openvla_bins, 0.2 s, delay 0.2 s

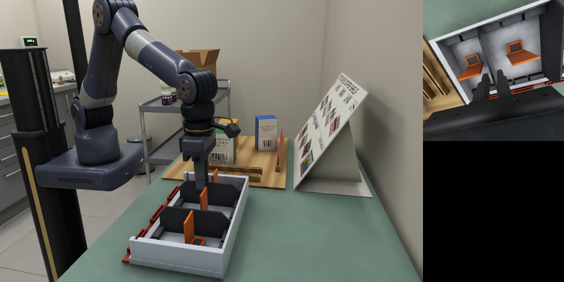R -21 96 716, 4 95 32, -25 32 -91, 18. Base. Camera 1254, -3 -95 -32

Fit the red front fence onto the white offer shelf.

150 112 152 128 93 118 41 128 128 128
